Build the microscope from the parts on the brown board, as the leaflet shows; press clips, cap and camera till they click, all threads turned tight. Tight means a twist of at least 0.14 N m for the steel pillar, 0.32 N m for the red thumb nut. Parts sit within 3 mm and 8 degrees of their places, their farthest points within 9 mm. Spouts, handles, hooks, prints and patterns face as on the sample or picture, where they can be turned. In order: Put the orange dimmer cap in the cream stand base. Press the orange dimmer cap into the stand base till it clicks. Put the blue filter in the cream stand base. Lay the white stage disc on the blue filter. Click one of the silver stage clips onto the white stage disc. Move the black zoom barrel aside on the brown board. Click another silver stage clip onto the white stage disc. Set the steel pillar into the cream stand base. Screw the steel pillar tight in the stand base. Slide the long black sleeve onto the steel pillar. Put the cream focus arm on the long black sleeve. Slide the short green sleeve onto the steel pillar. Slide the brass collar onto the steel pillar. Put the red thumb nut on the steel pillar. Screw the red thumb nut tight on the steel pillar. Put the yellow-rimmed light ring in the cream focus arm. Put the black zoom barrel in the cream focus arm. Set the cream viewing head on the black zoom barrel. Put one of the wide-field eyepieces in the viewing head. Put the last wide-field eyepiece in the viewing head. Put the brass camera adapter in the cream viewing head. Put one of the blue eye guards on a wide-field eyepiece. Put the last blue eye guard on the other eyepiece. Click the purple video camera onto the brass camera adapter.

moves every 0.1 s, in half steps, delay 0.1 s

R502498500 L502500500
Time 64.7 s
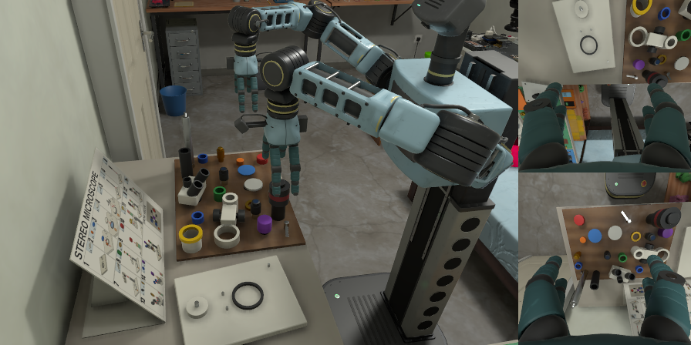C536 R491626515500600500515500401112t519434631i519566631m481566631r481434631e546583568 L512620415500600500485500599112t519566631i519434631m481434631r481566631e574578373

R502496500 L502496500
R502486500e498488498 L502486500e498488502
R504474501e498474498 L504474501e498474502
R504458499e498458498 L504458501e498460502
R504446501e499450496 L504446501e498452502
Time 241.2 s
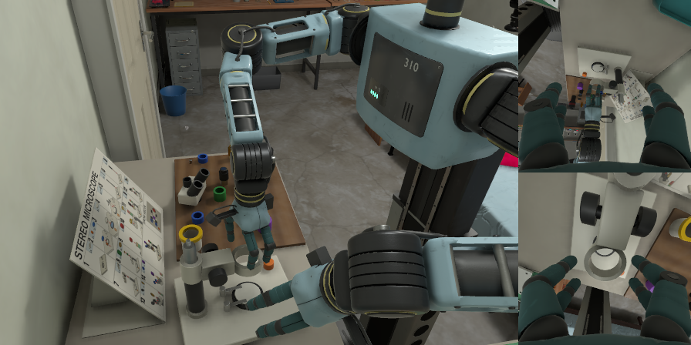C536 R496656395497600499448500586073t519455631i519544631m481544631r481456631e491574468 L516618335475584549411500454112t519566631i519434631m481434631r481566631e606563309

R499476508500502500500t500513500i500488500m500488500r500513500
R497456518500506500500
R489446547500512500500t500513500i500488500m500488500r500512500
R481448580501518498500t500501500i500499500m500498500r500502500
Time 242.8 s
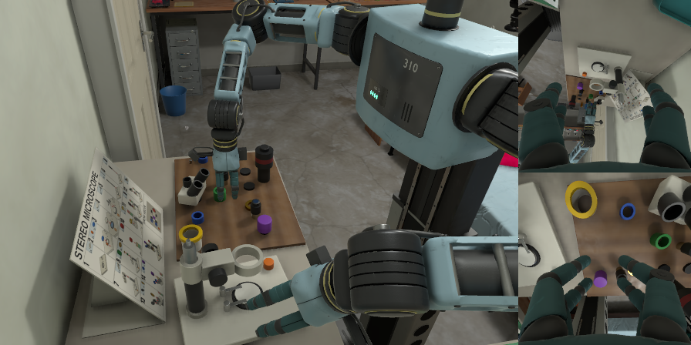C536 R478665458500600499489501599037t519474631i519527631m481527631r481474631e498572523 L516618335475584549411500454112t519566631i519434631m481434631r481566631e606564309

R470554621502522501500e539510555
R470556619503522499500e534506545
R473558612503522499500e530512535
R476558600500520500500e526522527
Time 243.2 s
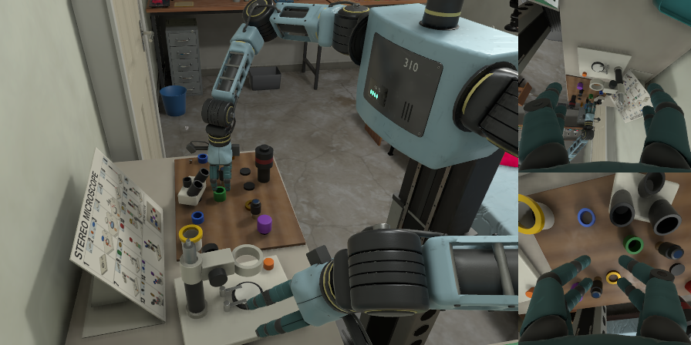C536 R473674478500600500502500600037t519474631i519527631m481527631r481474631e505574531 L516618335475584548411500454112t519566631i519434631m481434631r481566631e606563309

R481554578500516500500e519522518
R487546557502512501500
R494538534502508501500
R497530518
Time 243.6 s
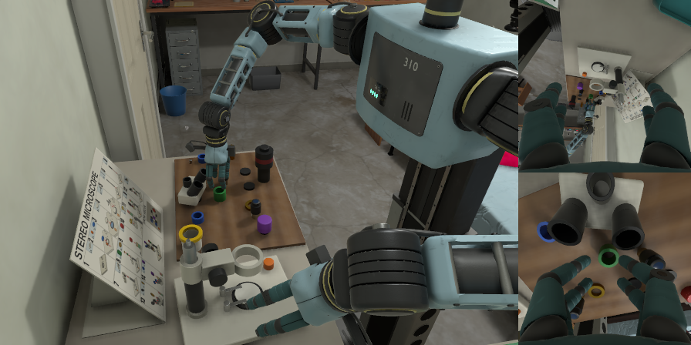C536 R470683489501600500510500599037t519474631i519527631m481527631r481474631e507578534 L516618335475584548411500454112t519566631i519434631m481434631r481566631e606563309

R499518508
hold
hold
hold
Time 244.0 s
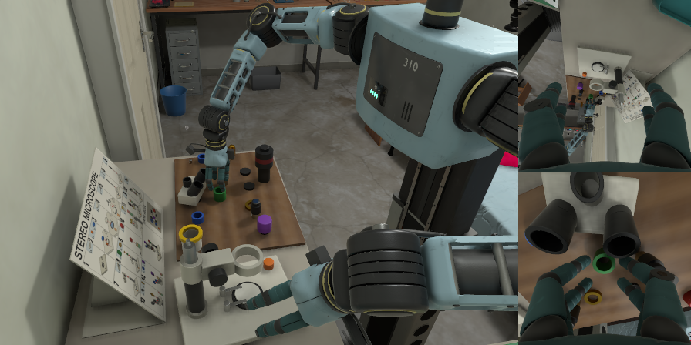C536 R470685490500600501511499599037t519474631i519527631m481527631r481474631e507578533 L516618335475584548411500454112t519566631i519434631m481434631r481566631e606563309

hold
hold
hold
R503500499
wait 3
R503522499
R503542497499500502500
R503552497
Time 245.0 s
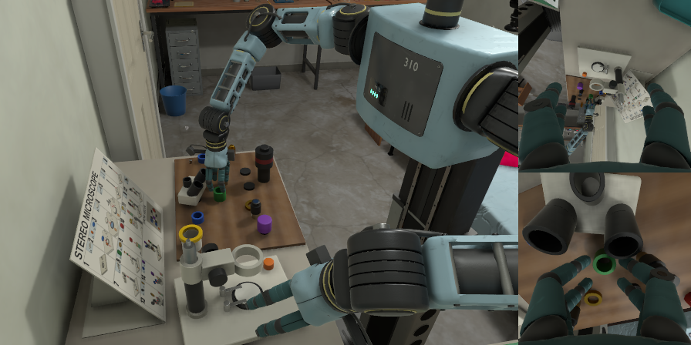C536 R470689490500600501511499599037t519474631i519527631m481527631r481474631e506580531 L516618335475584548411500454112t519566631i519434631m481434631r481566631e606563309

R503544499
R502526501
R504512501
hold
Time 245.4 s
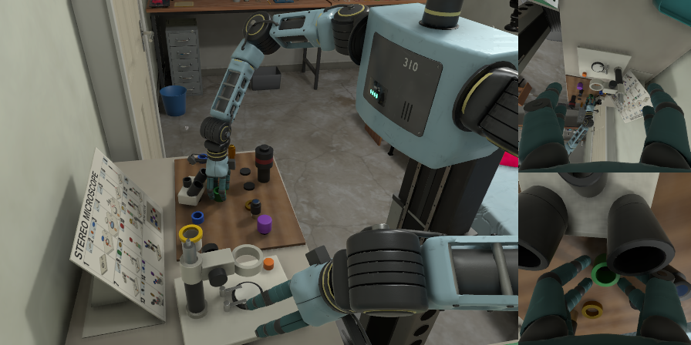C536 R470694490500600500511500599037t519474631i519527631m481527631r481474631e504583529 L516618335475584548411500454112t519566631i519434631m481434631r481566631e606563309

hold
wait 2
R500500500t500505500i500495500m500495500r500505500
hold
R502502501t500505500i500494500m500495500r500505500
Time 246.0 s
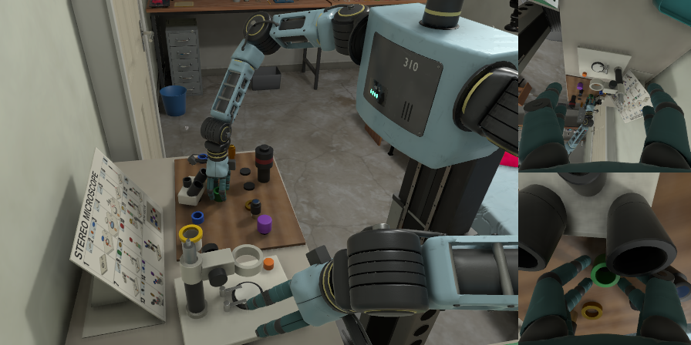C536 R470695490500600500511500599033t519476631i519525631m481525631r481476631e504583529 L516618335475584548411500454112t519566631i519434631m481434631r481566631e606563309

Rt500505500i500494500m500495500r500506500
Rt500505500i500494500m500495500r500505500
R502498501t500505500i500494500m500495500r500505500
Ri500499500m500498500r500501500
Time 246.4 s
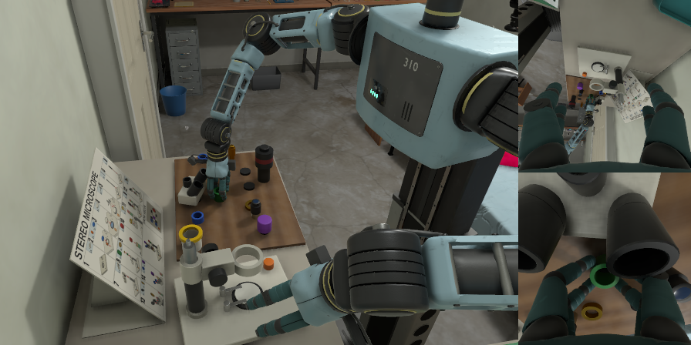C536 R470695490500600500511500599021t519482631i519519632m481520631r481481631e504583529 L516618335475584548411500454112t519566631i519434631m481434631r481566631e606563309

Rt500506498i500490497m500491497r500510497
Rt500512495i500481492m500482493r500519492
Rt500516493i500474488m500475489r500525488
R502492501i500476488m500477489
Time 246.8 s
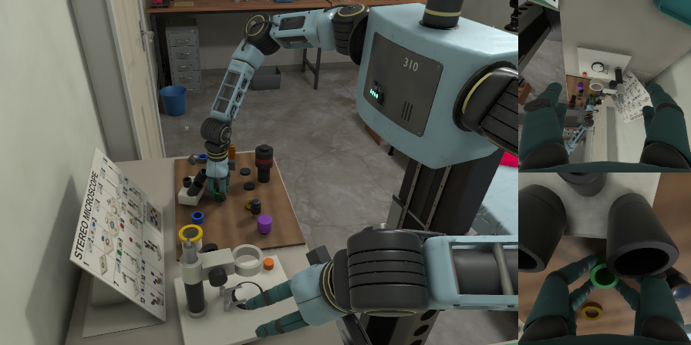C536 R470695490500600500511500599017t519484631i519517631m481517631r481483631e504583529 L516618335475584548411500454112t519566631i519434631m481434631r481566631e606563309

R503478499
R506456485t499513494m500478490
R511434466498498499500i500477489
R521420439500496500500
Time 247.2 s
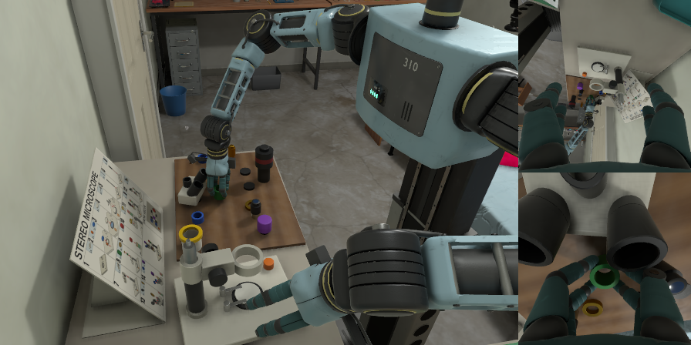C536 R471690488499600500511500599015t519485630i519516631m481516630r481484631e505580531 L516618335475584548411500454112t519566631i519434631m481434631r481566631e606563309

R528418412500494500500
R534422393500492500500
R536426381501490498500e463480456
R535428377501490498500
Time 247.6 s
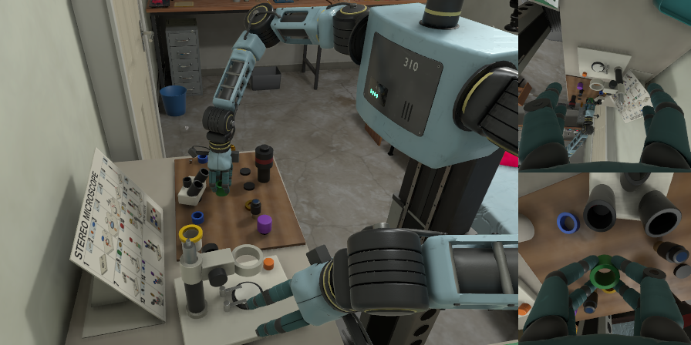C536 R475677474499600500507500600015t519485630i519516631m481516630r481484631e503577528 L516618335475584548411500454112t519566631i519434631m481434631r481566631e606563309

R534428376501490498500
R529428376498492499500
R525428377498492499500
R515426375498492499500
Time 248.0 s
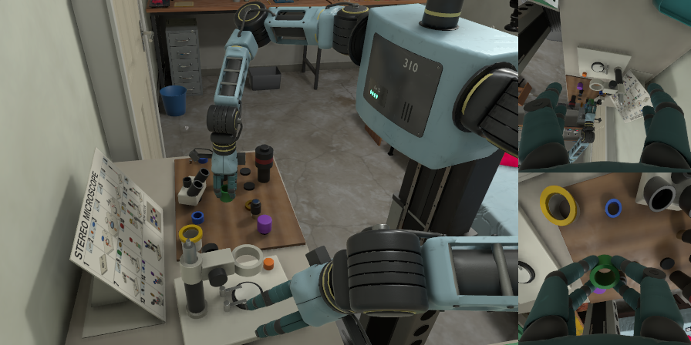C536 R480665453500600500502500600015t519485630i519516631m481516630r481484631e495574517 L516618335475584548411500454112t519566631i519434631m481434631r481566631e606563309

R506426376498490499500
R497426375498490499500
R489426376500490500500
R480428377500490500500e481476386
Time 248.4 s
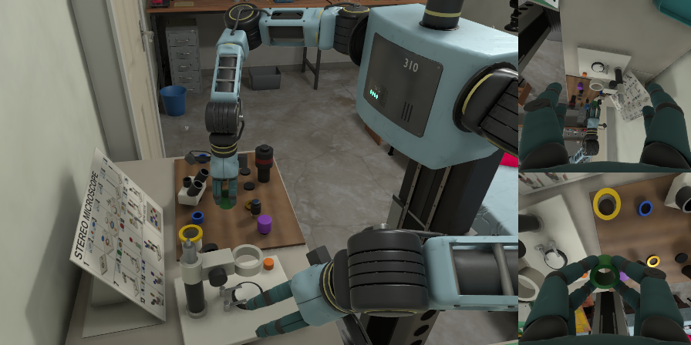C536 R480653431500600500496500600015t519485630i519516631m481516630r481484631e490572501 L516618335475584548411500454112t519566631i519434631m481434631r481566631e606563309

R473428379498492499500
R466428380498492499500
R461428381497492501500
R458430384497490501500
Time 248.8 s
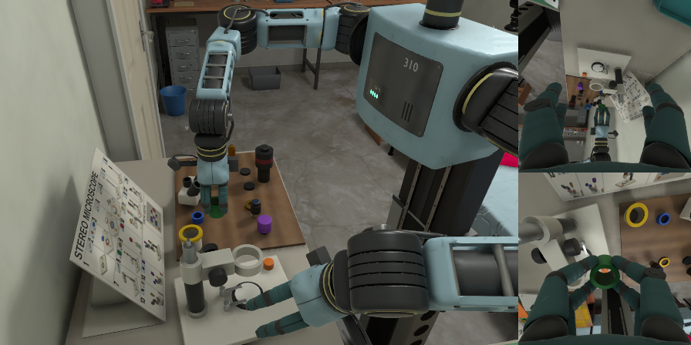C536 R475641410501600501491500600015t519485630i519516631m481516630r481484631e489568481 L516618335475584548411500454112t519566631i519434631m481434631r481566631e606563309

R458434388497490501500
R462452402
R470478420499494502500
R479502447
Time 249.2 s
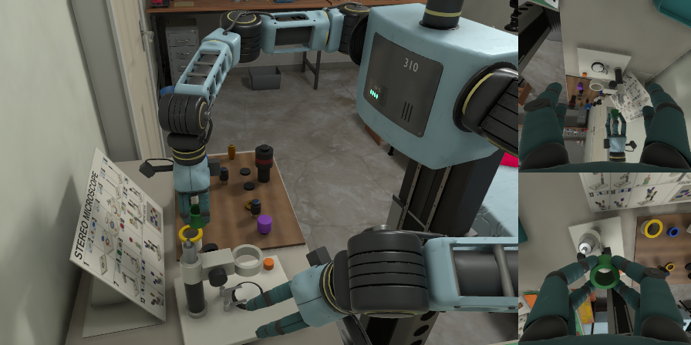C536 R469631391501600500486500599015t519485630i519516631m481516630r481484631e493567462 L516618335475584548411500454112t519566631i519434631m481434631r481566631e606563309

R487520472
R493522491
hold
hold
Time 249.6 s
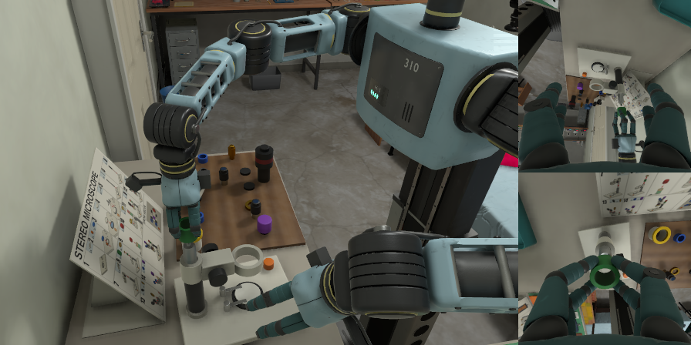C536 R466633385501600500485500599015t519485630i519516631m481516630r481484631e496569456 L516618335475584548411500454112t519566631i519434631m481434631r481566631e606563309

hold
hold
hold
hold
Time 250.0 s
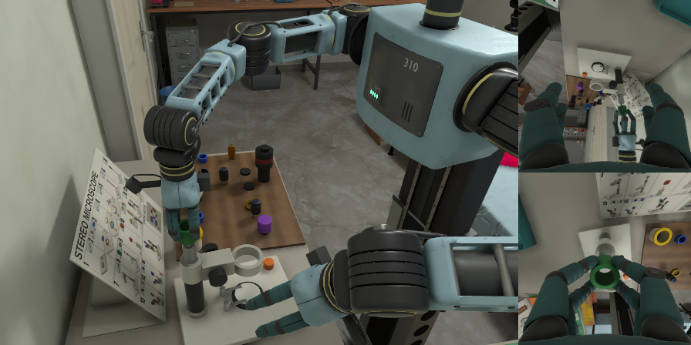C536 R466634385500600500485500599015t519485630i519516631m481516630r481484631e496569456 L516618335475584549411500454112t519566631i519434631m481434631r481566631e606563309

hold
R502500507
hold
hold
R502498505
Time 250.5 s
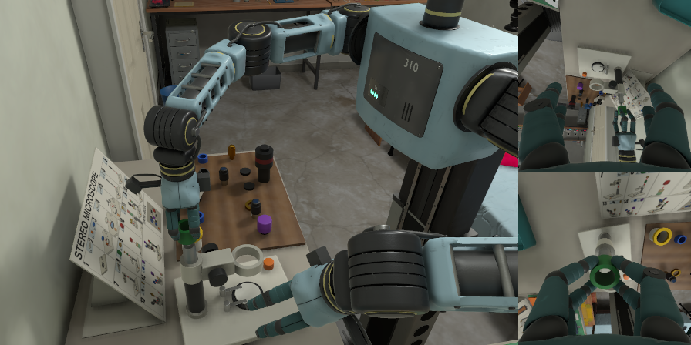C536 R466634386500600500485500599015t519485630i519516631m481516630r481484631e496569457 L516618335475584549411500454112t519566631i519434631m481434631r481566631e606563309

hold
Rt499512495r501523489
hold
R503502503
R503506503
R503510503502500501500
R501512503
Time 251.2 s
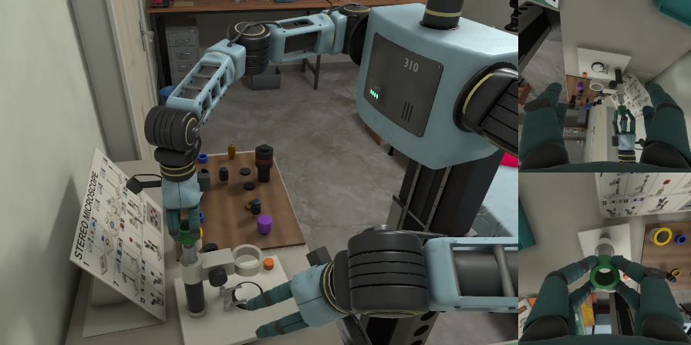C536 R466634386500600500485500599015t519485630i519516631m481516630r481484631e496570456 L516618335475584549411500454112t519566631i519434631m481434631r481566631e606563309

R501512503
R503512503501500503500
R502510505
R502510505
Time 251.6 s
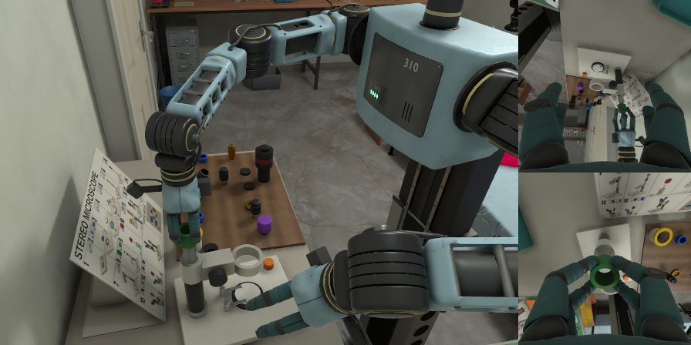C536 R466637386500600501485499599015t519485630i519516631m481516630r481484631e496571456 L516618335475584549411500454112t519566631i519434631m481434631r481566631e606563309

R500510504
R501510503
R503510503
R503510503
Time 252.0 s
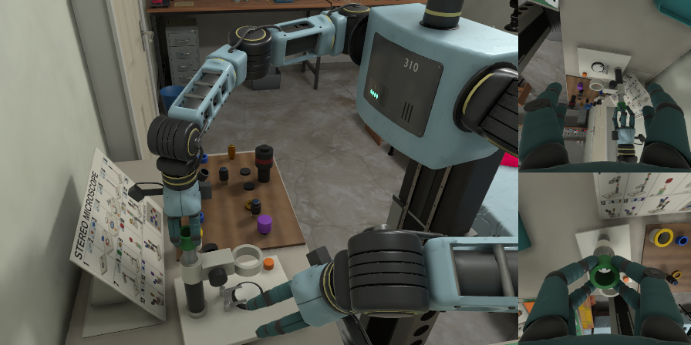C536 R466639386499600501485498599015t519485630i519516631m481516630r481484631e496572455 L516618335475584549411500454112t519566631i519434631m481434631r481566631e606563309

R502512505
R500510504
R500510504
R503506503
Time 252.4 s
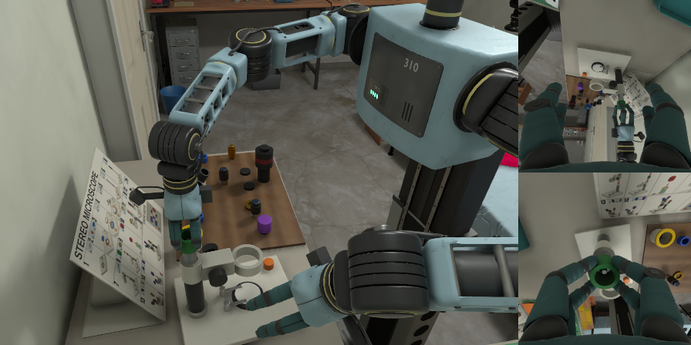C536 R466641386499600502485498599015t519485630i519516631m481516630r481484631e496573455 L516618335475584549411500454112t519566631i519434631m481434631r481566631e606563309

hold
R503500503
hold
hold
R501512503
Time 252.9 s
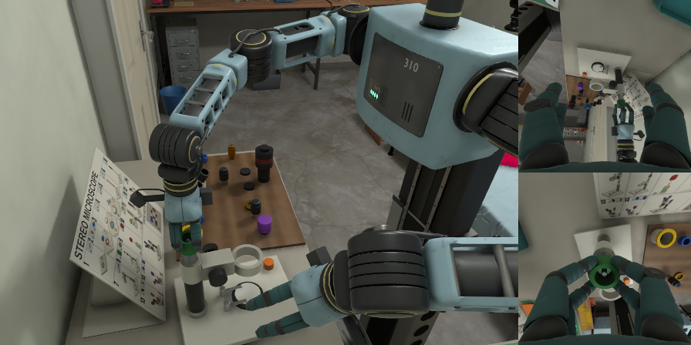C536 R466642386499600502485498599015t519485630i519516631m481516630r481484631e496573455 L516618335475584549411500454112t519566631i519434631m481434631r481566631e606563309

R501526503
R503534503
R503532503t499512496i501477489m501478490r501523489
R503526503
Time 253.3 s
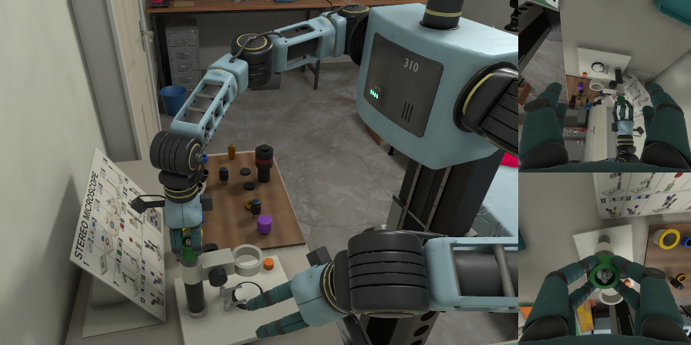C536 R466647386499600502485498599015t519485630i519516631m481516630r481484631e497575454 L516618335475584549411500454112t519566631i519434631m481434631r481566631e606563309

R503522503
R503514503498500499500
hold
hold
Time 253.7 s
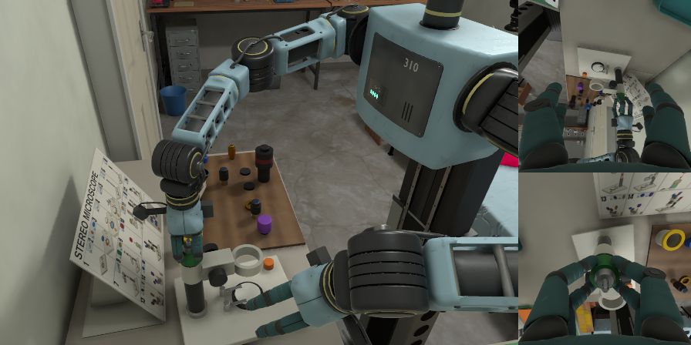C536 R466649386499600501485499599016t519484630i519516631m481516630r481484631e498577454 L516618335475584549411500454112t519566631i519434631m481434631r481566631e606563309

hold
R501498503t500506498i501488495m501488495r501512495
Rt500499500i500501500m500500501r500501500
R500496504t500498500i500502500m500502500r500498500
R502492505t500496500i500504500m500504500r500496500
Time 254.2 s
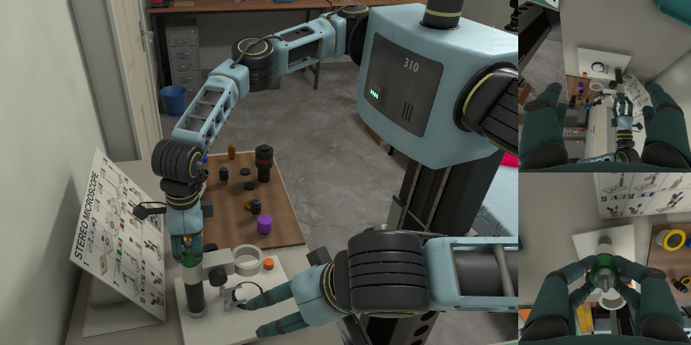C536 R466649386499600501485499599019t519483631i519518631m481518631r481482631e498577454 L516618335475584549411500454112t519566631i519434631m481434631r481566631e606563309

R502480505t500489500i500510500m500510499r500490500
R503468503t499486500i500513500m500513500r500487500
R503460503t499490500i500509500m500509500r500490500
R503462503t499496500i500504500m500504500r500496500
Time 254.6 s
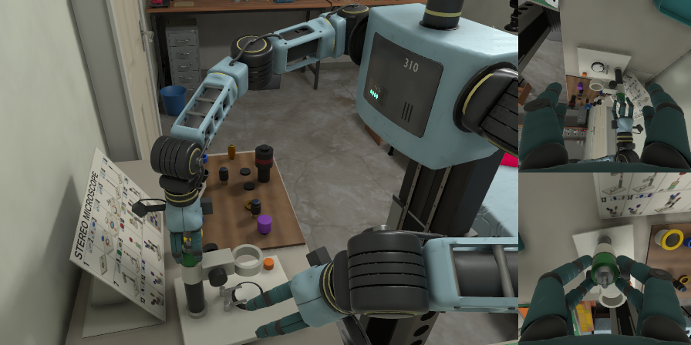C536 R466646386499600501485499599040t519471631i519528631m481528631r481472631e497575455 L516618335475584549411500454112t519566631i519434631m481434631r481566631e606563309

R501472503
Rt500501500
hold
R502498505
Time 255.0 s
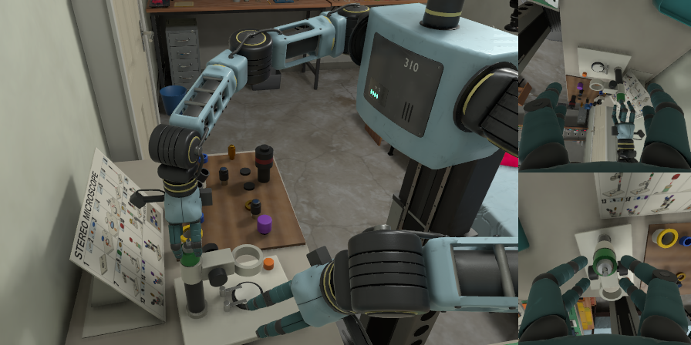C536 R466642386500600501485499599043t518470631i519530631m481530631r481470631e497573455 L516618335475584549411500454112t519566631i519434631m481434631r481566631e606563309

hold
hold
hold
R503474510500506500500
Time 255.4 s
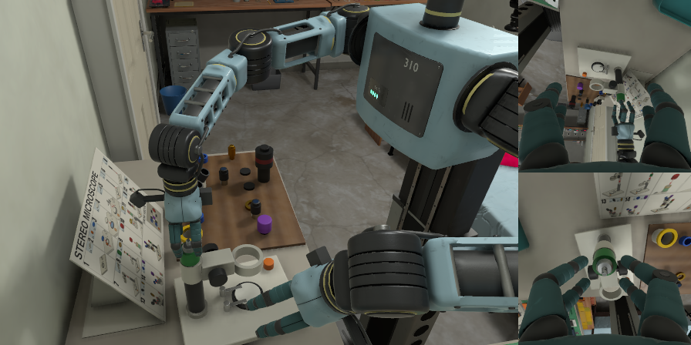C536 R466642386500600501485499599043t518470631i519530631m481530631r481470631e496573455 L516618335475584549411500454112t519566631i519434631m481434631r481566631e606563309

R508454520500514500500
R518446556500528500500
R530460592500540500500
R538488621500546500500
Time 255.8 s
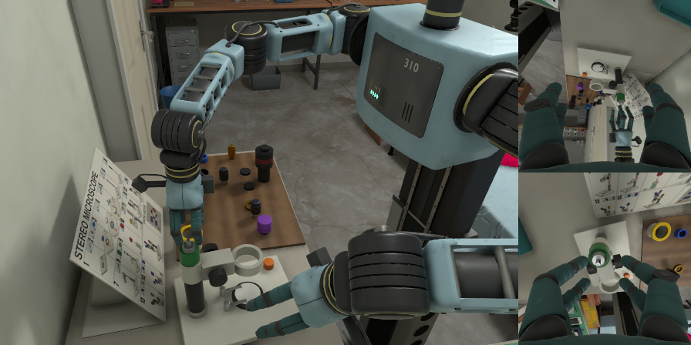C536 R468635393499600501498499600043t518470631i519530631m481530631r481470631e492568465 L516618334475584549411500454112t519566631i519434631m481434631r481566631e606563309

R544516634501550498500
R545542636501550498500
R545554632501552498500e496508620
R544562629501550498500e504510615
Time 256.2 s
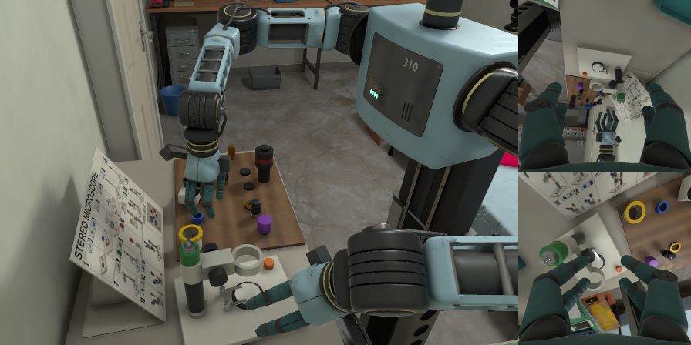C536 R475639414499600500527500596043t518470631i519530631m481530631r481470631e488567488 L516618335475584549411500454112t519566631i519434631m481434631r481566631e606563309

R544564628501550498500e513514614
R543566629499550497500e521518610
R543568629499552497500
R543568629501552498500
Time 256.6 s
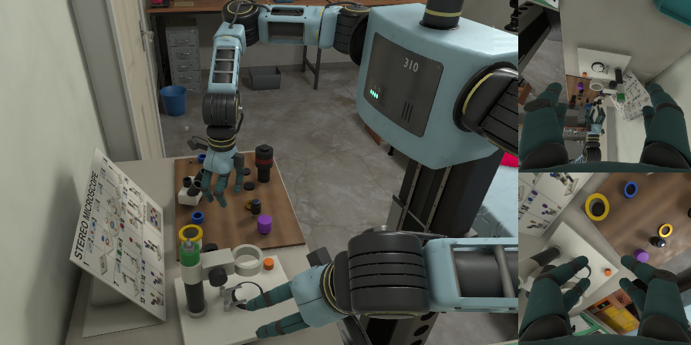C536 R482650436499600500554501584043t518470631i519530631m481530631r481470631e491570508 L516618335475584549411500454112t519566631i519434631m481434631r481566631e606563309

R542566627501550498500
R543566625501550498500
R541570624501550498500
R541576620501550498500
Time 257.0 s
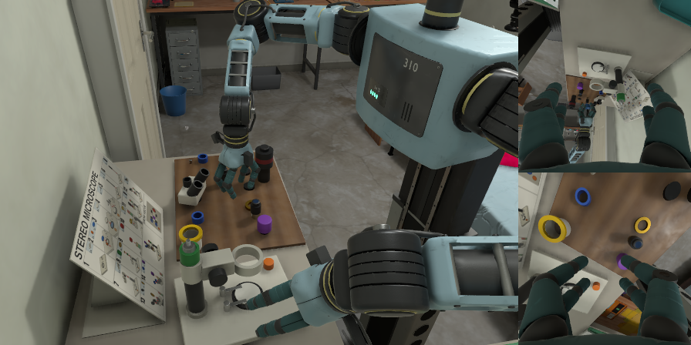C536 R489662457500600500576500565043t518470631i519530631m481530631r481470631e500574525 L516618335475584549411500454112t519566631i519434631m481434631r481566631e606563309

R538582615501550498500
R536588603500548500500
R530592590502544501500
R522586566502536501500
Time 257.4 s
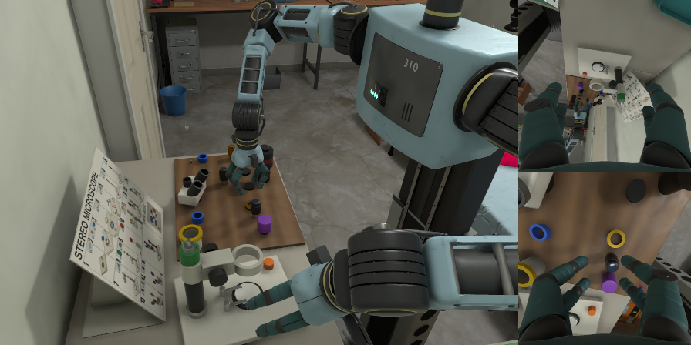C536 R494677474500600499591500541043t518470631i519530631m481530631r481470631e509578536 L516618335475584548411500454112t519566631i519434631m481434631r481566631e606563309

R516572544500528500500
R509556522500518500500
R507540511
R503524503
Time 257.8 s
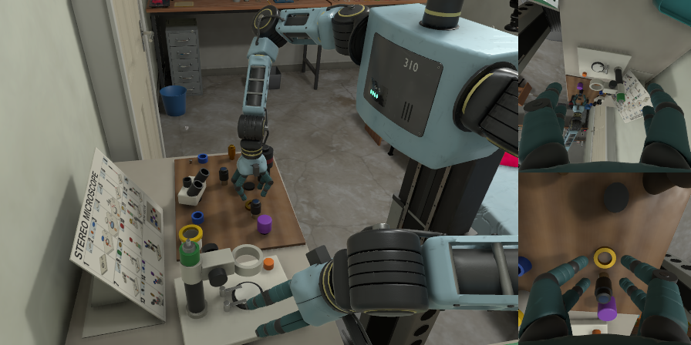C536 R496688480500600500596500529043t518470631i519530631m481530631r481470631e510581535 L516618335475584548411500454112t519566631i519434631m481434631r481566631e606563309

hold
hold
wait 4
R501500498
hold
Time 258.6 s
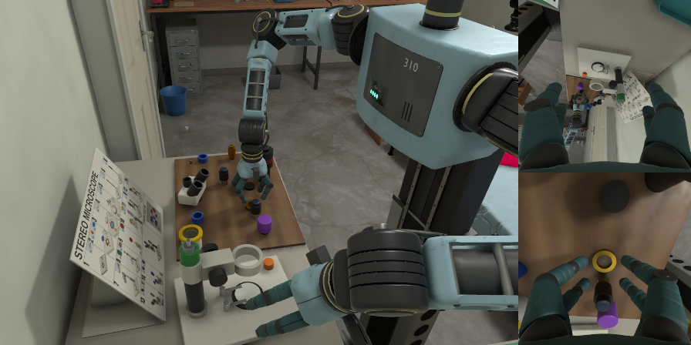C536 R496689480500600500596500528043t518470631i519530631m481530631r481470631e509582535 L516618335475584548411500454112t519566631i519434631m481434631r481566631e606563309

hold
hold
hold
R502504501
R502508501
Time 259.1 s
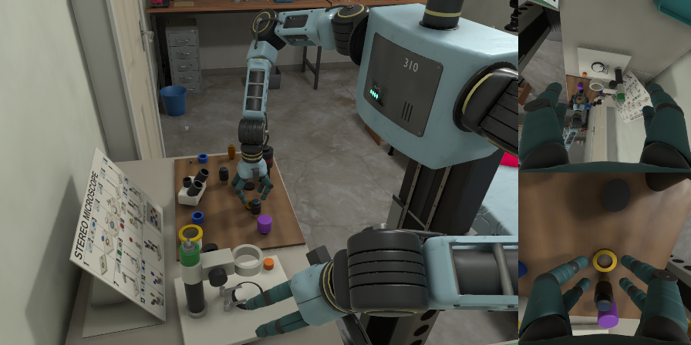C536 R496689480500600500596500528043t518470631i519530631m481530631r481470631e509582535 L516618335475584548411500454112t519566631i519434631m481434631r481566631e606563309

R502512501
R502514501
R502514501
R502514501
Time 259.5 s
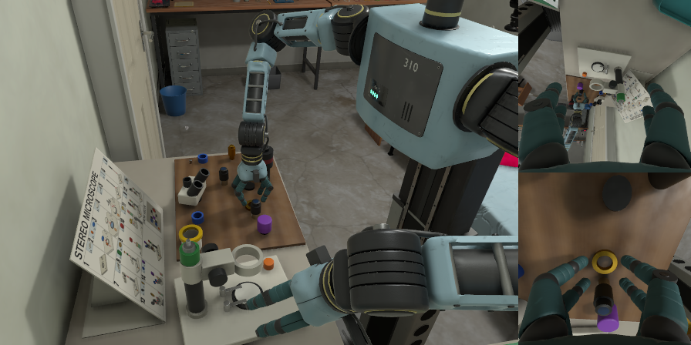C536 R496692480500600500596500528043t518470631i519530631m481530631r481470631e508583533 L516618335475584548411500454112t519566631i519434631m481434631r481566631e606563309

R502512501
R501512503
R501512503
R502512501
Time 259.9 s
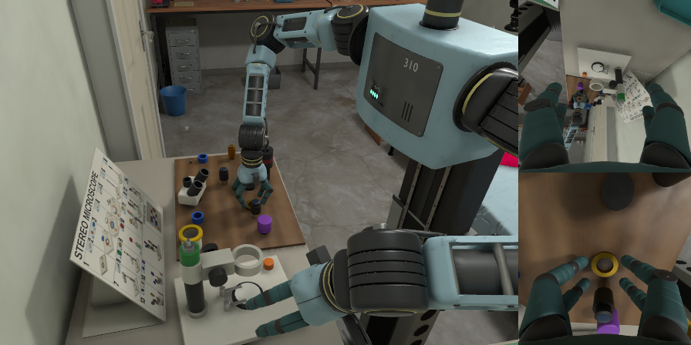C536 R496694480500600500596500528043t518470631i519530631m481530631r481470631e508584533 L516618335475584548411500454112t519566631i519434631m481434631r481566631e606563309

R502510501
R500510500
R500510500
R502512501
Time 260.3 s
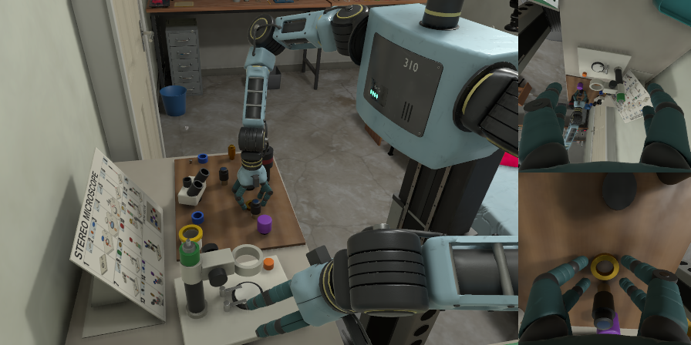C536 R496696480500600500596500528043t518470631i519530631m481530631r481470631e507585532 L516618335475584548411500454112t519566631i519434631m481434631r481566631e606563309

R502512501
R502512501
R501510503
R502510501
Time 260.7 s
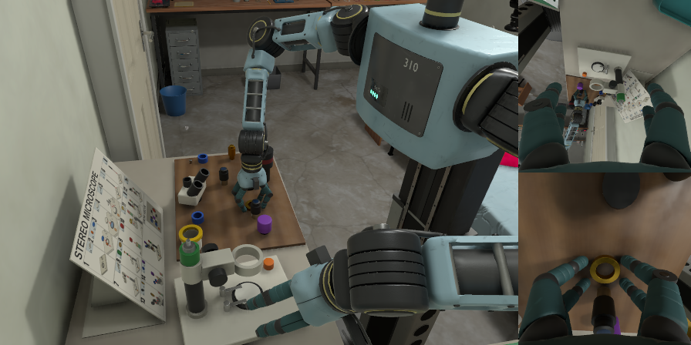C536 R496698480500600500596500528043t518470631i519530631m481530631r481470631e507587531 L516618335475584548411500454112t519566631i519434631m481434631r481566631e606563309

hold
R502500501
hold
hold
hold
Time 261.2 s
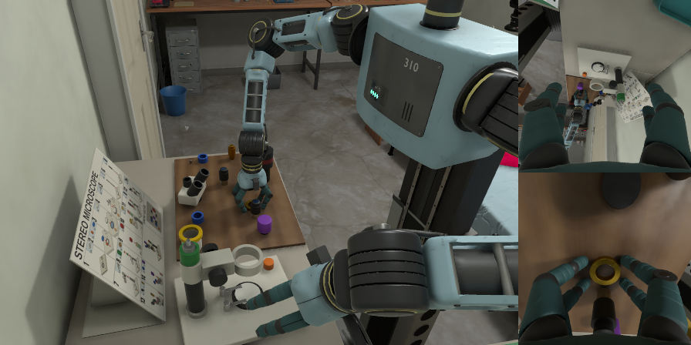C536 R496698480500600500596500528043t518470631i519530631m481530631r481471631e507587530 L516618335475584548411500454112t519566631i519434631m481434631r481566631e606563309

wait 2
Rt500503500i500497500m500497500r500503500
Rt500504500i500495500m500495500r500505500
Rt500504500
Rt500504500i500495500m500496500r500505500
Rt500504500i500495500m500496500r500505500
